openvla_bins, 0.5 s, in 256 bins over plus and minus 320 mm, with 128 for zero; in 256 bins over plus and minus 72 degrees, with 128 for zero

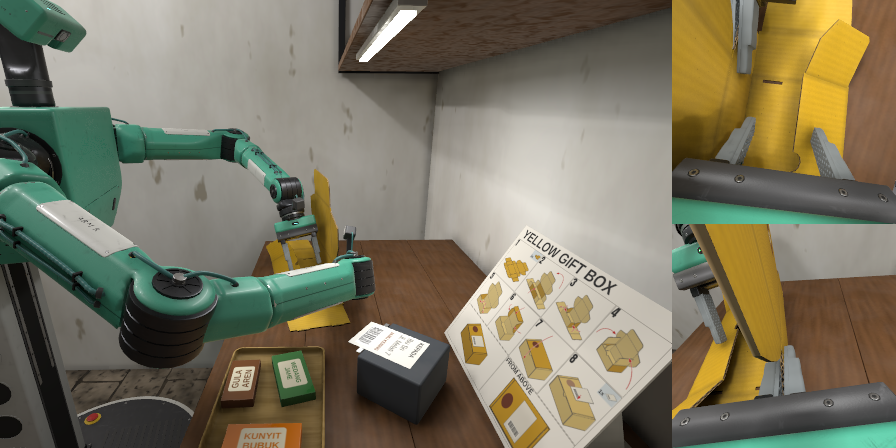R -6 115 939, -22 4 97, 97 -12 23, 2. L -84 105 995, 26 95 -16, -96 23 -17, 66. Base. Camera 1277, 0 -95 -31

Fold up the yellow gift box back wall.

128 128 128 128 128 128 0 128 129 128 128 128 128 149 128 128 128
